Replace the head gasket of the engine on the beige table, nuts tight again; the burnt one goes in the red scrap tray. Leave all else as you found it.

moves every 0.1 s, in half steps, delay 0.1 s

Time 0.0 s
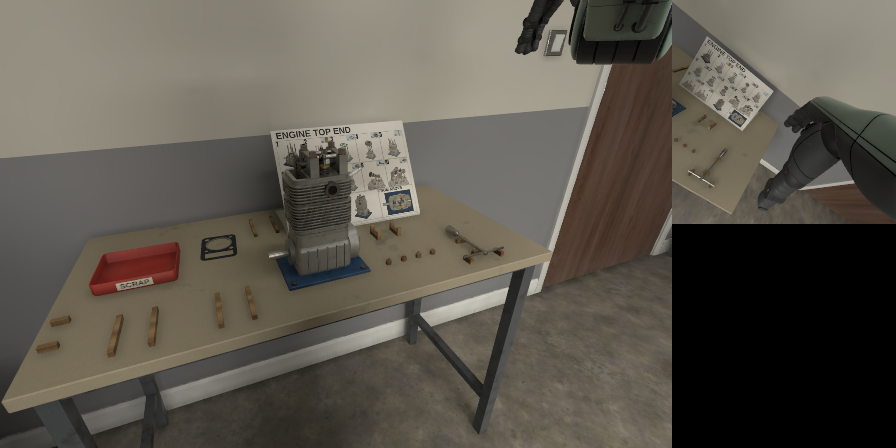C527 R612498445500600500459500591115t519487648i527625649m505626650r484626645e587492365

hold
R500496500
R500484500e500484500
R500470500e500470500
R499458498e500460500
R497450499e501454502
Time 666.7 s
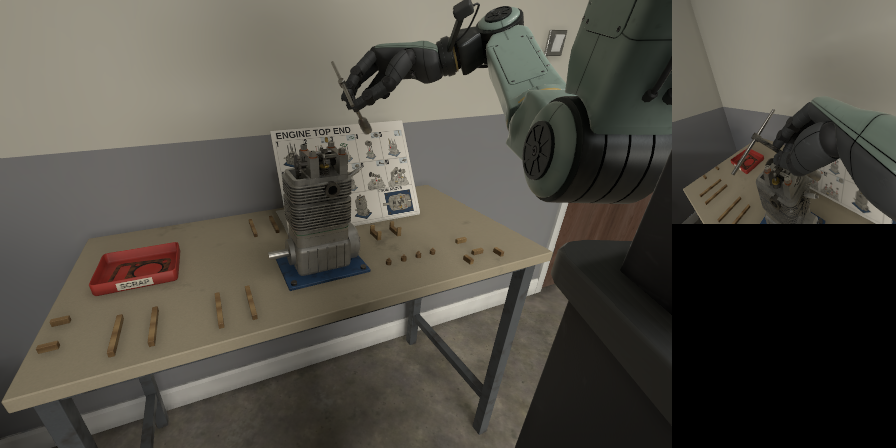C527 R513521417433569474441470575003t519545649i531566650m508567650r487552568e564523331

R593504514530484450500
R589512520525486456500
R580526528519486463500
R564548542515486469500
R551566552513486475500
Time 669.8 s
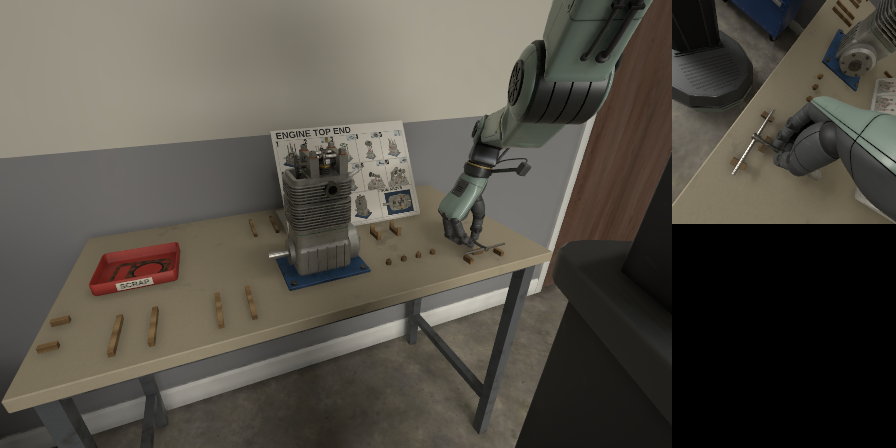C527 R586607441537592515413540471003t519545649i531566650m508567650r487552568e574510369

hold
R499500498
hold
hold
Rt502512496i499494498m499494497
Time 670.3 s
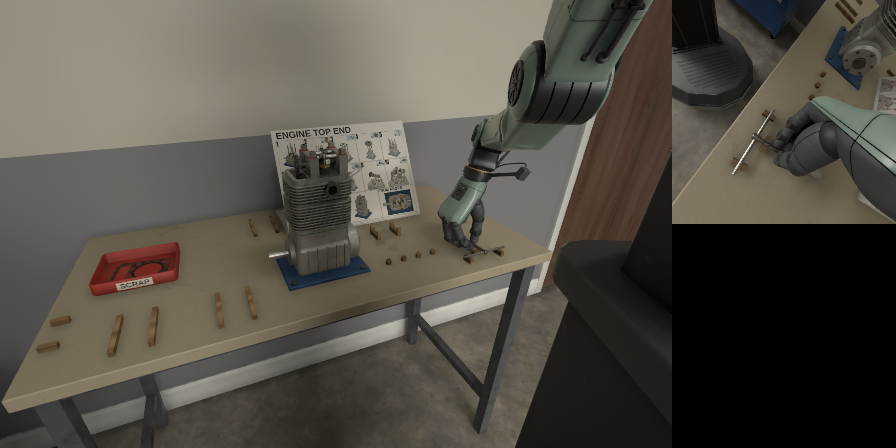C527 R586609441537591516413541471003t519545649i531566650m508567650r487552568e574510369

R500500500t501504499i499498499m500498499
Rt500499500i500501500m500501500
hold
Rt500499500i500501500m500501500
Ri500501500m500501500
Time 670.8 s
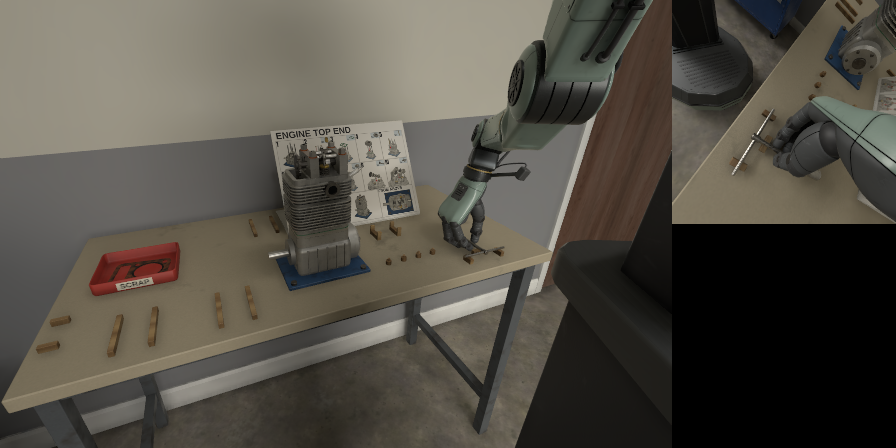C527 R586609441537591516413541471006t519543649i531567650m508569650r487552568e574510369

Rt500498500i500503500m500503500
Rt500494500i500509500m500506500r500499503
Ri500510500m500506500r500499506
Ri499510500r500499506
Ri500508500r500499507
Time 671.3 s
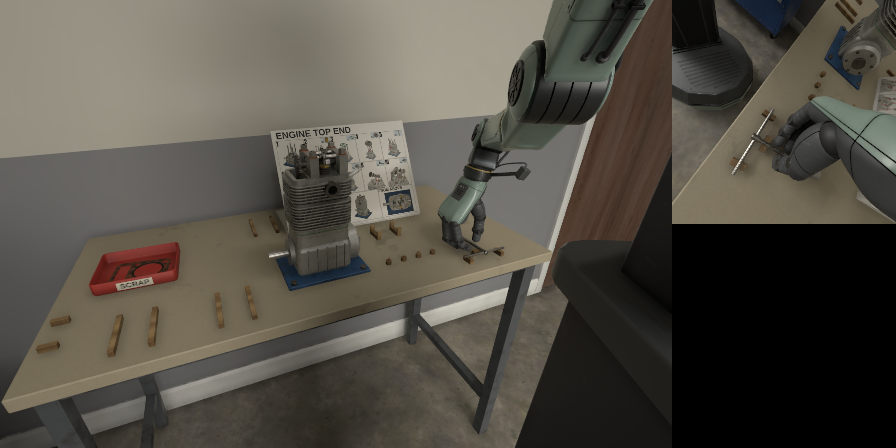C527 R586609441537591516413541471017t519538649i531573649m508574650r487551571e574510369

Rr500499506
Ri500506501r500498505
hold
Ri501505502
Ri501504502
hold
Rt500498500i501506502m500502500
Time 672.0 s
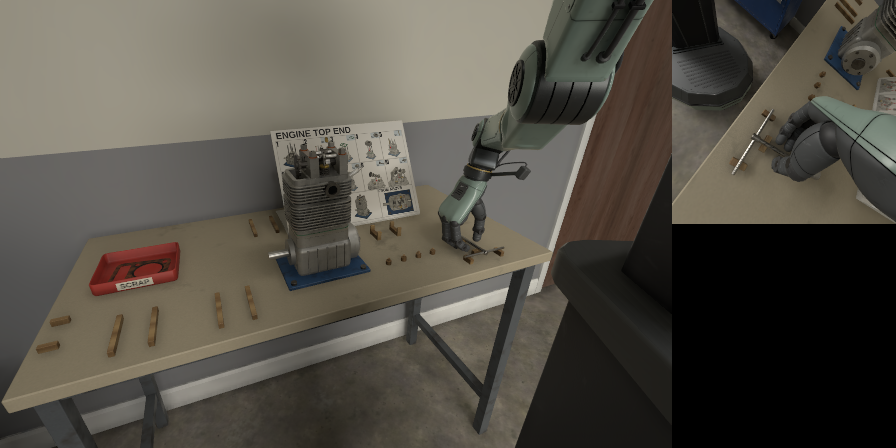C527 R586609441537591516413540471021t519536649i530576649m508576650r487548580e574510369

R497496499t500495500i501511502m500506500
R497488497t500491500i501515501m500509500
R493472499t501489500i501518500m500510500
R490456498t501489500i500517499m500511500
R488438492t500489499i500507499m500511499
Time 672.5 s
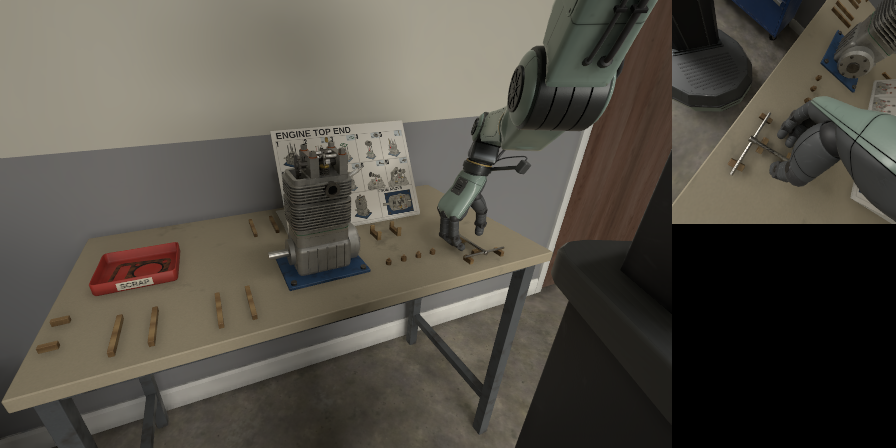C527 R585604441537591516413540471045t519526649i531594650m508586650r487548580e573512366

R486428484t500492500i499500500m500508500
R493420475t500495500m500504500
R502418464
R507418456i500499500
R509422450
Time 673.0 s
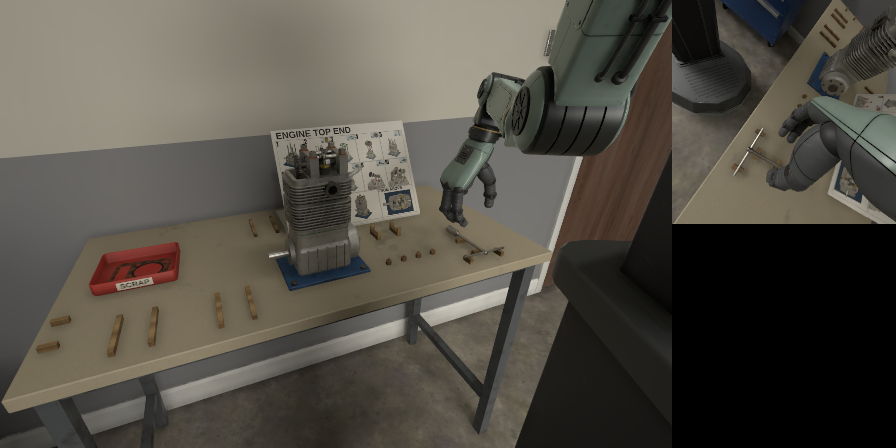C527 R583583434537591517413540471060t519517649i530596650m508596650r487548580e570517355

R509438457
R508456468
R504478485
R501494497
hold
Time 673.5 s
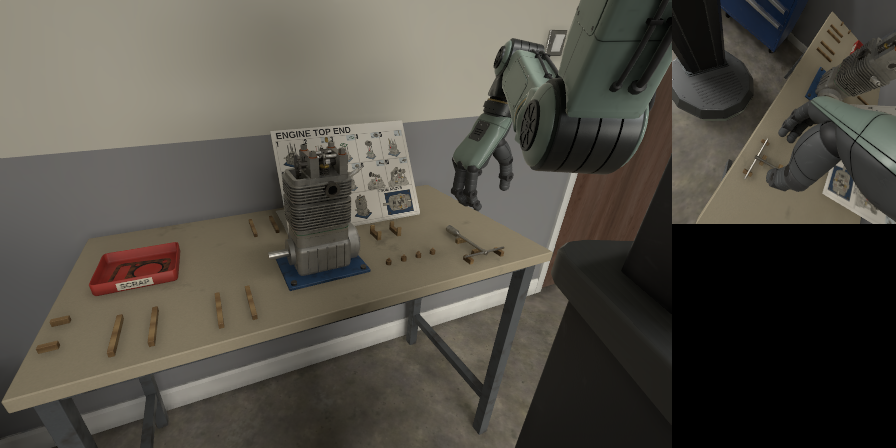C527 R585570425537591516413540471060t520516649i530596650m508596650r487548580e570520347

hold
hold
hold
hold
hold
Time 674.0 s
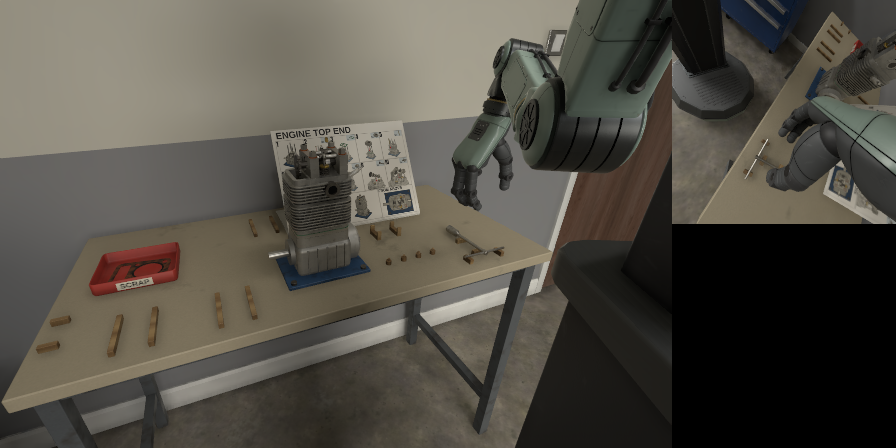C527 R585570425537591516413541471060t520516649i530596650m508596650r487548580e570520347

hold
hold
hold
hold
hold
